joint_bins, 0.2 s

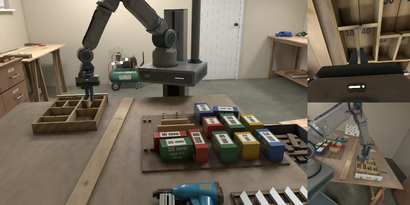R joints 21 44 -11 108 15 29 -68, 491 -237 74, 0 0 -100, 45 -89 0, 8. Torso joints 588. Base. Camera 1479 575 485, -86 -39 -34, -41 91 -3

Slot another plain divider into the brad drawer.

129 131 129 128 128 126 128 0 128 128 128 128
